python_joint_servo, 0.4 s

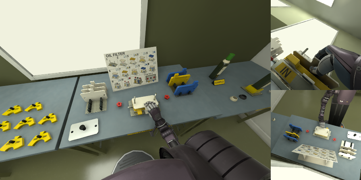R joints -29 13 5 104 -8 42 17, 380 -197 82, 96 17 -21, 19 14 97, 17, tips 13 24 104, 18 54 105, 4 53 105, -10 54 102, -23 56 92. Torso joints 734. Base. Head -20 50. Camera 122 -29 601, 60 -22 -77, -34 -94 0
arm.servo_j([-0.506, 0.232, 0.096, 1.813, -0.131, 0.733, 0.303])
arm.gripper.move(0.017)
arm.move_thumb(0.013, 0.024, 0.104)
arm.move_index(0.018, 0.054, 0.105)
arm.move_middle(0.004, 0.053, 0.105)
arm.move_ring(-0.010, 0.054, 0.102)
arm.move_little(-0.023, 0.056, 0.092)
torso.move(0.734)
base.move(0.000, 0.000, 0.000)
head.move(-0.351, 0.873)

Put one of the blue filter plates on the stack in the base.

arm.servo_j([-0.618, 0.223, 0.113, 1.839, -0.126, 0.786, 0.291])
arm.move_middle(0.004, 0.054, 0.105)
